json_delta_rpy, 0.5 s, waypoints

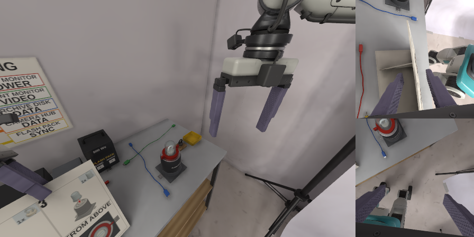R 387 -211 1210, 0 0 -100, 0 -100 0, 128. L 396 324 1051, -16 -53 -83, -65 -57 50, 50. Base. Camera 159 -14 1392, 85 -13 -51, -16 -99 0

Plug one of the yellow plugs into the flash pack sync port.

{"right": {"position": {"x": -0.2, "y": 0.0, "z": 0.2}}, "left": {"position": {"x": -3.9, "y": -3.3, "z": -8.3}, "rotation": {"roll": -0.1, "pitch": -0.1, "yaw": -0.1}, "grip": 0.08}, "base": {"forward": -0.3, "left": 0.1, "turn_left": 0.0}}
